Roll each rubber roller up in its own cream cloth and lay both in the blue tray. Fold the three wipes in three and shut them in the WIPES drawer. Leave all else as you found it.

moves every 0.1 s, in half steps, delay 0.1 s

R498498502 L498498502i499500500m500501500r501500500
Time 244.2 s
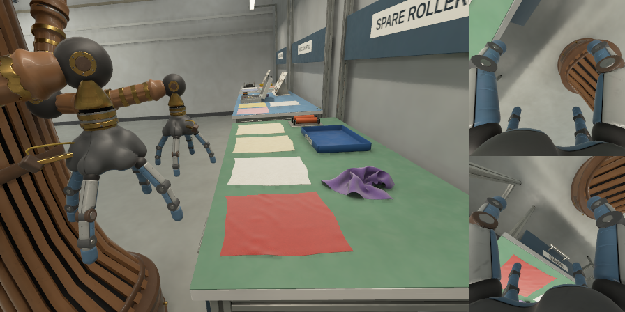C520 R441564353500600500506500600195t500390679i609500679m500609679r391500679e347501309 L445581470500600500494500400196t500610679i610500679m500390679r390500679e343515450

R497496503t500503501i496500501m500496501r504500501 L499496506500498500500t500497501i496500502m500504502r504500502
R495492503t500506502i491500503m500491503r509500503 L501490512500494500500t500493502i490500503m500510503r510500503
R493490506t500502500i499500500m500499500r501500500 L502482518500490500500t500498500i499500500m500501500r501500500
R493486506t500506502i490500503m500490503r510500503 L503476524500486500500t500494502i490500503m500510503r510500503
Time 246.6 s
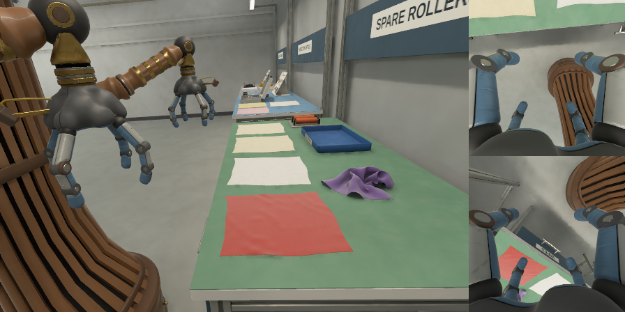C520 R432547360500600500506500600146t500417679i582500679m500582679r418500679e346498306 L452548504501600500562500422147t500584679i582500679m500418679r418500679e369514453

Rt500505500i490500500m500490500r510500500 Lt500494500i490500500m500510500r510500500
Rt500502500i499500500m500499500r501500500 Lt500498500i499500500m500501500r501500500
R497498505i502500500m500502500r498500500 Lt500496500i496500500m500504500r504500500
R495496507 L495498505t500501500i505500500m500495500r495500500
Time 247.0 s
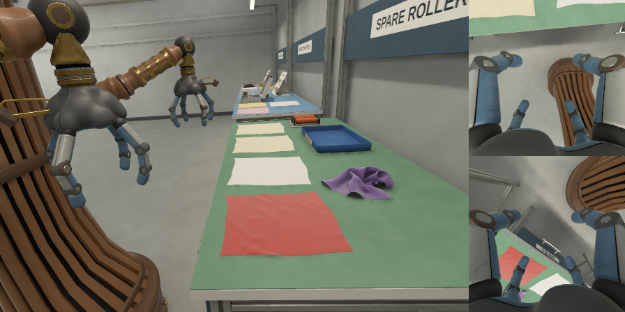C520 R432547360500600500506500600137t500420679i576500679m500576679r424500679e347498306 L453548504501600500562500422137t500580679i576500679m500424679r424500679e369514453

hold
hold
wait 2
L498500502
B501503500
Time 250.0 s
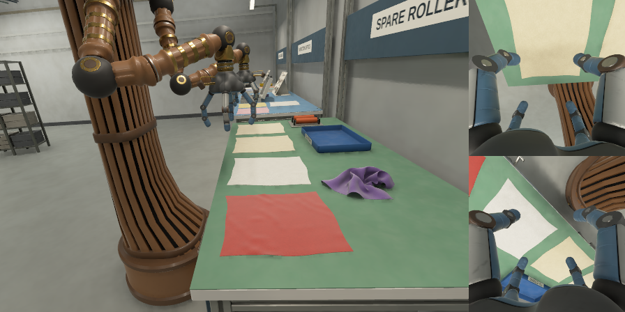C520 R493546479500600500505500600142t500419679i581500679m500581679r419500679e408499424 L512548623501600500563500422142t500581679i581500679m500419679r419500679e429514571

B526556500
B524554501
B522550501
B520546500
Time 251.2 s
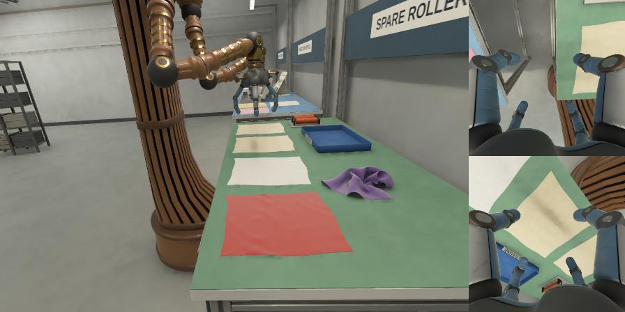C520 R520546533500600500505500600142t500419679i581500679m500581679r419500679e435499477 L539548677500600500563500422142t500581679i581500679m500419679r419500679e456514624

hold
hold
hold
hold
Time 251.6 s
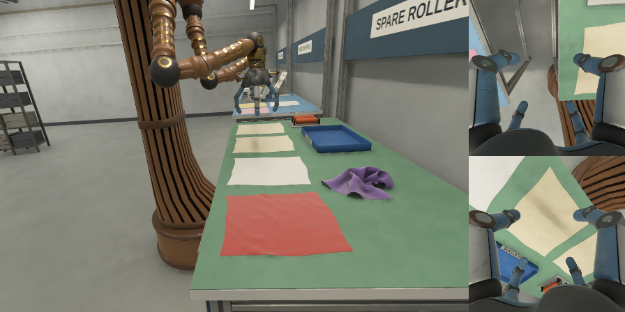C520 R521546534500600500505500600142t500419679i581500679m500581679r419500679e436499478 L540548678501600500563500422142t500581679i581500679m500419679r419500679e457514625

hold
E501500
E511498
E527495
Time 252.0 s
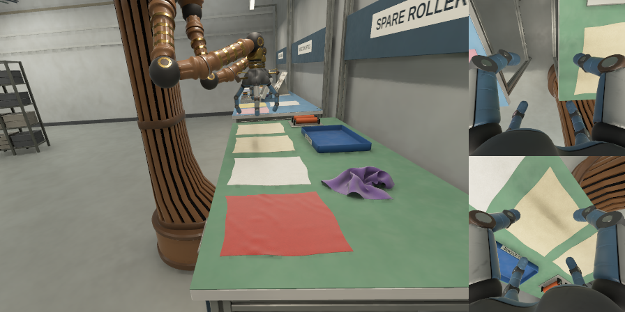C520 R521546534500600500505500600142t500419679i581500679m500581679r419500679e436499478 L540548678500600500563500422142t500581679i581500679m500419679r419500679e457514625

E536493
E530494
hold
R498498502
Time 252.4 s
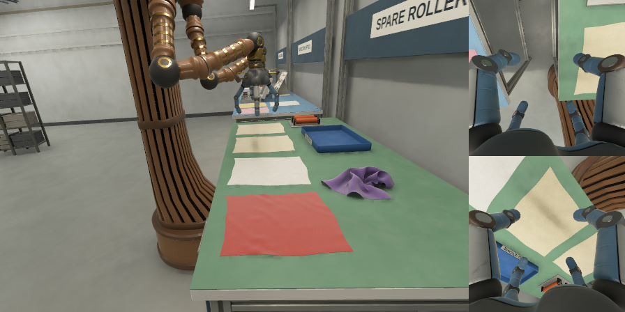C520 R521546534500600500505500600142t500419679i581500679m500581679r419500679e436499478 L540548678501600500563500422142t500581679i581500679m500419679r419500679e457514625

hold
hold
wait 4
L496500502
L494504500
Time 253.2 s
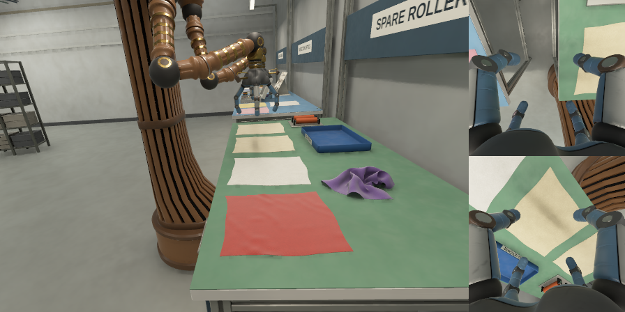C520 R521546534500600500505500600142t500419679i581500679m500581679r419500679e436499478 L540548678501600500563500422142t500581679i581500679m500419679r419500679e457514625

L494506500500500502500
L492508502
L490508503502500502500e490506509
L488510503502500504500e489508513
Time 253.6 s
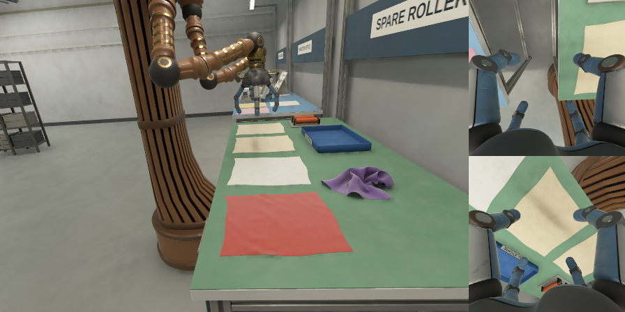C520 R521546534500600500505500600142t500419679i581500679m500581679r419500679e436499478 L539550678500600501563501422142t500581679i581500679m500419679r419500679e456514625

L486512503502500504500e489508511
L486514503502502504500e486506509
L484516503502502504500e487508511
L482518505504500506500e485508513
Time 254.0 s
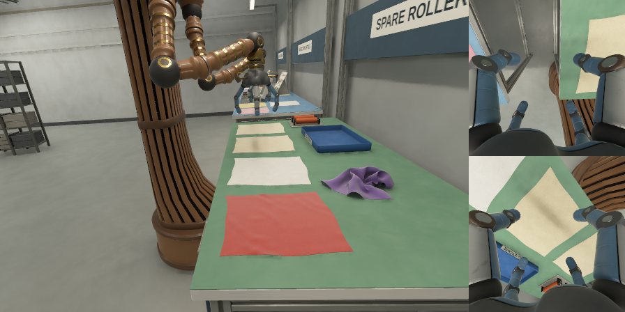C520 R521546534500600500505500600142t500419679i581500679m500581679r419500679e436499478 L537552678497600503563504422142t500581679i581500679m500419679r419500679e453516628

L482520505504500506500e485510515
L482520507504500506500e483510517
L482520507504500506500e483510519
L480518509506500506500e481510521
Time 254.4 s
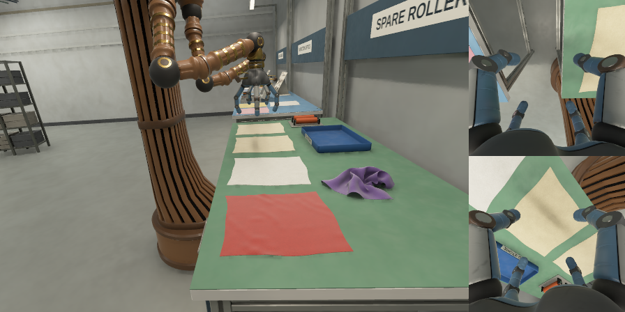C520 R521546534500600500505500600142t500419679i581500679m500581679r419500679e436499478 L533556679493600506562509422142t500581679i581500679m500419679r419500679e449518631

L481520511506500506500e481510523
L481520513506500506500e483512525
L481520515506500506500e484512529
L483520515506500506500e484512531
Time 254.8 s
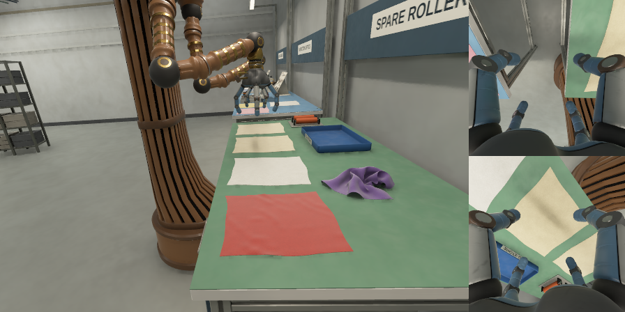C520 R521546534500600500505500600142t500419679i581500679m500581679r419500679e436499478 L529561681489599511561516423142t500581679i581500679m500419679r419500679e444520635

L485518519508502506500e486510533
L487518521508500506500e486510535
L487516523508500504500e488512537
L489514525510500503500e488512539
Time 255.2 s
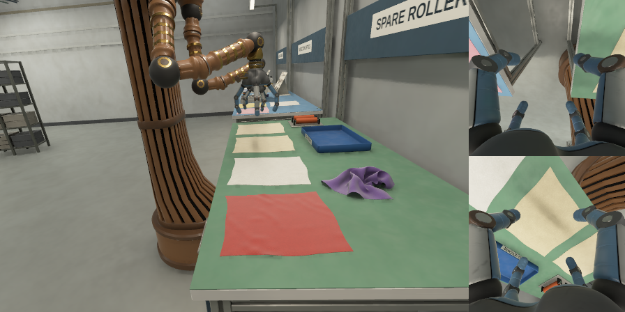C520 R521546534500600500505500600142t500419679i581500679m500581679r419500679e436498478 L526565685485597518560523424142t500581679i581500679m500419679r419500679e440523642

L493514526510500503500e492510542
L497512526510500501500e494510542
L500510528510500501500e496510544
L504506528510500501500e500508544
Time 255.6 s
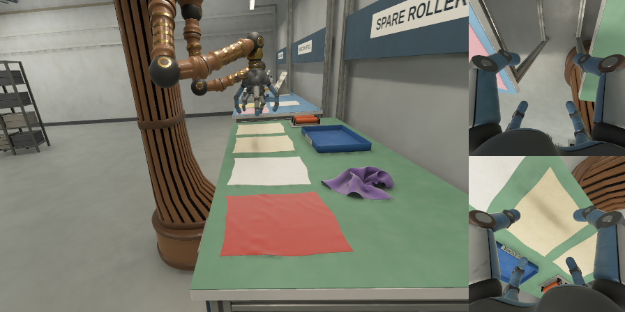C520 R521546534500600500505500600142t500419679i581500679m500581679r419500679e436499478 L525568690483595525560530426142t500581679i581500679m500419679r419500679e438525650

L508504530512498499500e504506544
L512502529512498497500e506506546
L515498527512500497500e510506546
L521496527510500497500e514504543
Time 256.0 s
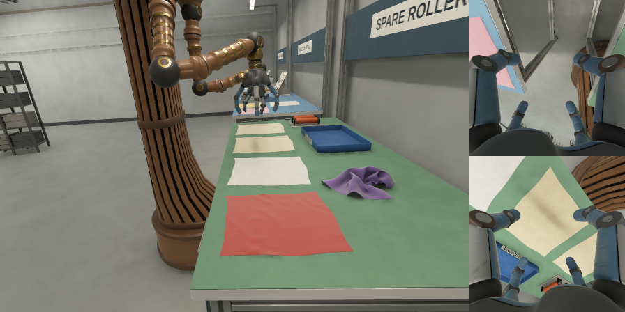C520 R521546534500600500505500600142t500419679i581500679m500581679r419500679e436499478 L526569697483593534561537430142t500581679i581500679m500419679r419500679e438526659

L525496527510500495500e518502543
L529496524510500495500e522502541
L535498520508500496500e526502541
L541500520506498494500
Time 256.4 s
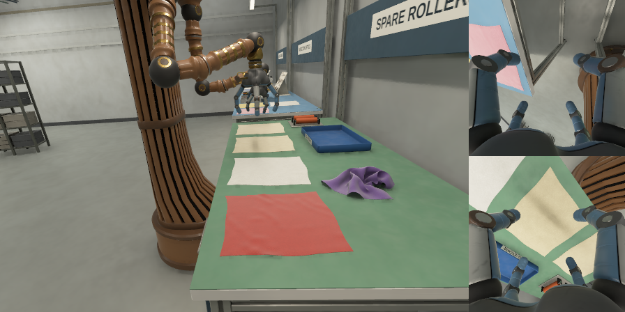C520 R521546534500600500505500600142t500419679i581500679m500581679r419500679e436499478 L532569702485590541562541433142t500581679i581500679m500419679r419500679e441527668

L547502515506500494500
L551502511504500494500
L552502505500500492500e542494530
L554502501498500492500e543492522
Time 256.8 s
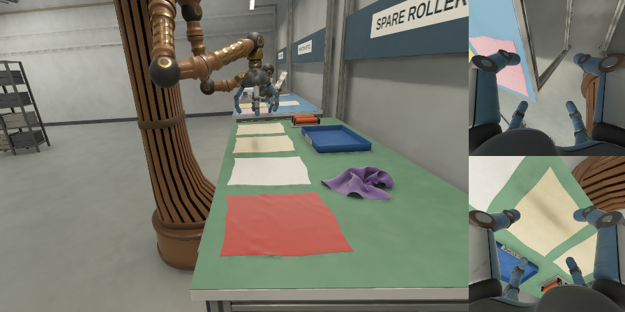C520 R521546534500600500505500600142t500419679i581500679m500581679r419500679e436499478 L543569706488588545564542435142t500581679i581500679m500419679r419500679e449527677

L560502493498500492500e549490519
L561498489498500492500e551488517
L559498483496500492500e549488511
L559496475494500492500e548488507
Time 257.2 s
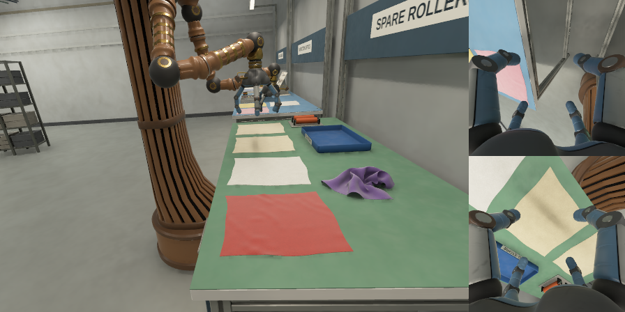C520 R521546534500600500505500600142t500419679i581500679m500581679r419500679e436499478 L554570705491589545566539436142t500581679i581500679m500419679r419500679e459524681

L556496469494500492500e550486503
L556494465494500492500e550484501
L556492461492500492500e550484497
L556490457490500493500e550482491
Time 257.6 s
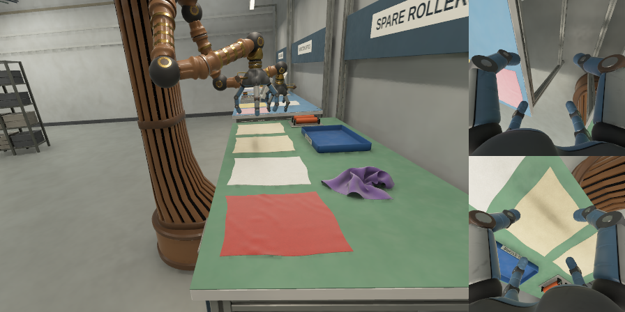C520 R521546534500600500505500600142t500419679i581500679m500581679r419500679e436499478 L570569697495591541568533434142t500581679i581500679m500419679r419500679e470521682

L553488451490500495500e549482487
L551486445490500495500e547482483
L549486441490502493500e545482482
L545486439490500495500e543480480
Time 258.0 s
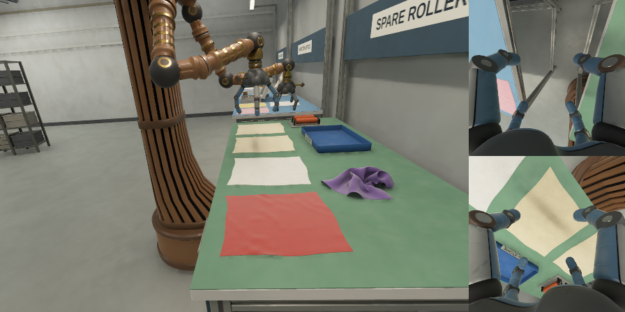C520 R521546534500600500505500600142t500419679i581500679m500581679r419500679e436499478 L582567686499594535569526433142t500581679i581500679m500419679r419500679e481518680

L541486436488500495500e541478476
L538484434488502495500e539480474
L532486432488502497500e537480472
L526488430488500499500e532482470
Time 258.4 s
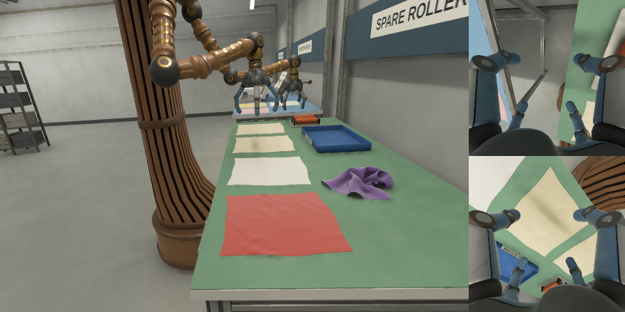C520 R521546534500600500505500600142t500419679i581500679m500581679r419500679e436498478 L592564671502596527570518431142t500581679i581500679m500419679r419500679e490513675

L522488429488500499500e528482470
L518490431488502499500e524482471
L514488433488502499500e522482471
L510490433490502501500e520484471
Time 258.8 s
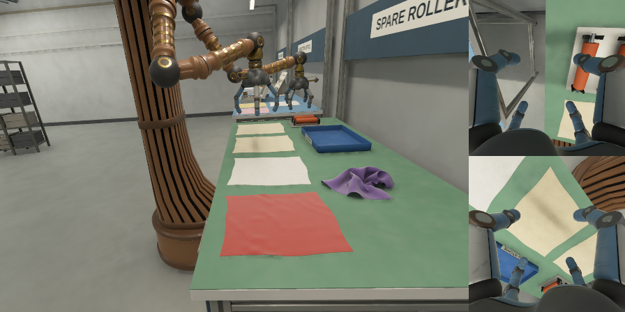C520 R521546534500600500505500600142t500419679i581500679m500581679r419500679e436499478 L597562657502598520570513430142t500581679i581500679m500419679r419500679e496509668

L509490435490504501500e518486471
L505492438490502501500e516486471
L503490442490502501500e515486473
L501490446490502501500e515486475
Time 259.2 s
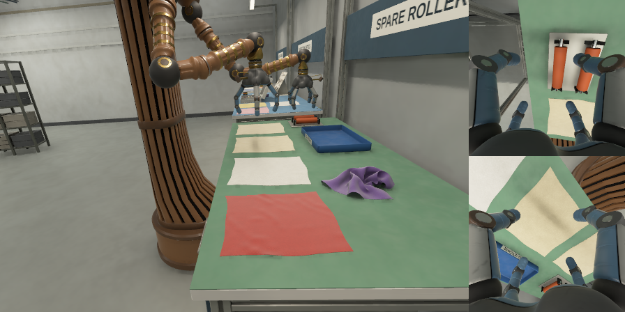C520 R521546534500600500505500600142t500419679i581500679m500581679r419500679e436499478 L600560640502599512568507427142t500581679i581500679m500419679r419500679e499507662

L499492448490502501500e513486475
L499492452492502500500e511486477
L500492458494502500500e511488479
L498492462494502500500e511490479
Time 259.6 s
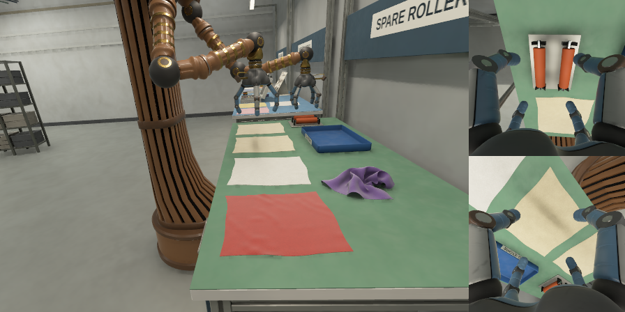C520 R521546534500600500505500600142t500419679i581500679m500581679r419500679e436498478 L601559629501600506567504426142t500581679i581500679m500419679r419500679e501504657

L496494468494500502500
L496494472494500502500
L497494478
L497496482496502500500
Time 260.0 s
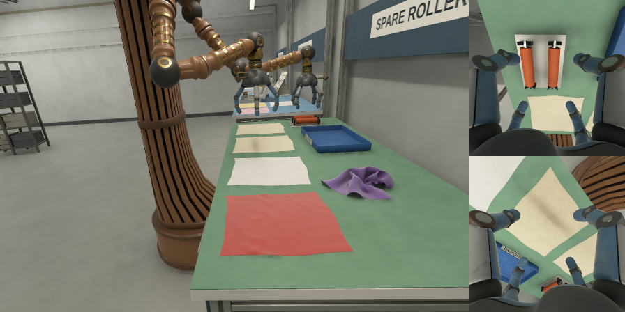C520 R521546534500600500505500600142t500419679i581500679m500581679r419500679e436499478 L601558620500600502567501426142t500581679i581500679m500419679r419500679e503503653

L497496488
L498496494
hold
hold
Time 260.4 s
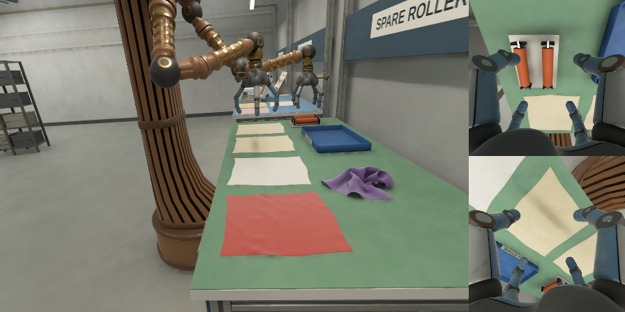C520 R521546534500600500505500600142t500419679i581500679m500581679r419500679e436499478 L600557616500600500566500425142t500581679i581500679m500419679r419500679e503502652

Lt500498500i499500500m500501500r501500500
L496502502t500492500i493500500m500507500r507500500
L496504502t500487500i488500500m500512500r512500500
L498506502t500490500i488500500m500512500r512500500
L498508502t500493500i488500500m500512500r512500500
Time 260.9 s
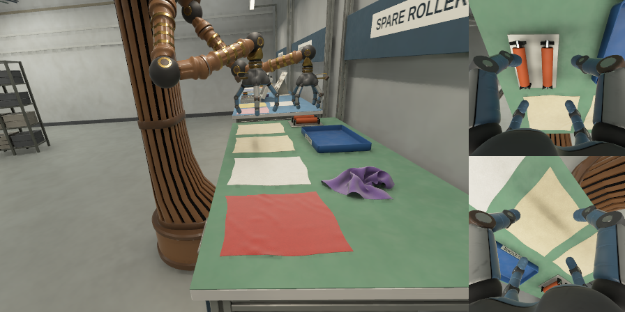C520 R521546534500600500505500600142t500419679i581500679m500581679r419500679e436499478 L600558616500600500566500425134t500576679i578500679m500422679r422500679e503502652

L498510502t500492500i488500500m500512500r512500500
L498510502t500489500i488500500m500512500r512500500
L498510500t500488500i488500500m500512500r512500500
L498508500t500488500i488500500m500512500r512500500
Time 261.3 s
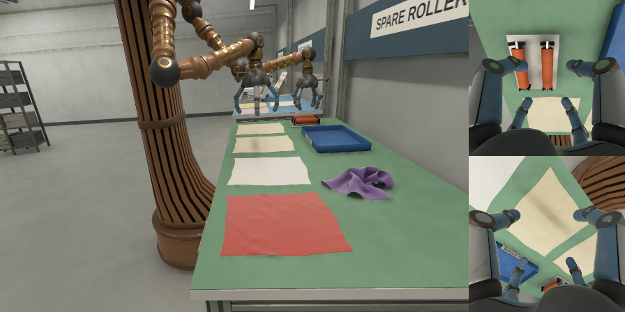C520 R521546534500600500505500600142t500419679i581500679m500581679r419500679e436499478 L600560616500600500566501425104t500562679i561500679m500439679r439500679e503502652

L498508502t500496499i495500499m500505499r505500499
L498510502t500487496i482500495m500518495r518500495
L498510502t500496500i497500500m500503500r503500500
L498510502t500492498i489500497m500511497r511500497
